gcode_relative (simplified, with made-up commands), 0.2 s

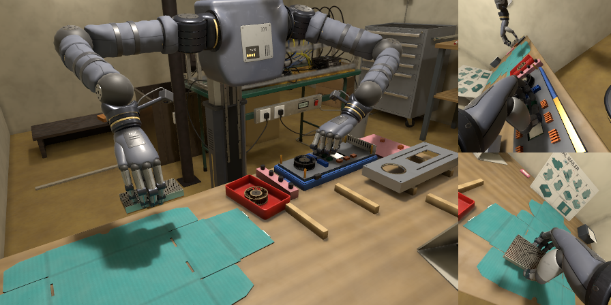R 467 -525 107, 0 1 -100, 100 -3 0, 52, tips 15 12 125, 21 79 125, 4 79 125, -12 79 121, -28 75 109. L 450 -9 28, -1 -21 -98, 2 98 -21, 3, tips 18 -34 106, 19 -59 108, 6 -44 69, -10 -40 61, -21 -40 55. Base. Camera 1061 -686 468, -78 46 -43, 53 85 -4

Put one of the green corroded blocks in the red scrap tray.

T1 G91 G1 X0.0 Y0.0 Z0.0 A0.0 B0.0 C0.0 S36.8
T2 G91 G1 X0.0 Y0.0 Z0.0 A0.0 B0.0 C0.0 S0.0
T2 M100 (middle) 0.0 0.0 -1.6
T2 M100 (ring) 0.0 0.0 -1.6
T2 M100 (little) -0.9 -0.2 -0.9
